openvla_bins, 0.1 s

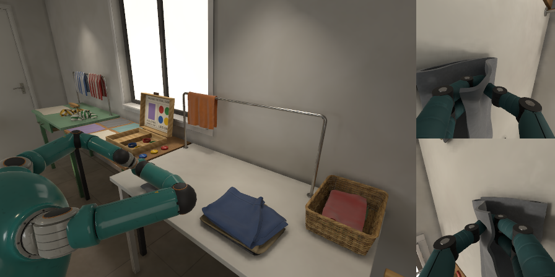R -157 239 1106, 45 48 75, -47 85 -25, 0, tips 0 -7 146, 12 3 146, -12 4 148. L -301 196 1233, 44 48 76, 48 -84 25, 0, tips 0 4 141, 12 -7 144, -12 -6 144. Base. Camera 695, 0 -93 -36

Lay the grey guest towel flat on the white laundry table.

125 133 126 129 128 127 0 128 128 128 128 128 128 128 128 128 125 133 126 129 128 128 0 128 128 128 128 128 128 128 128 128 128 128 128
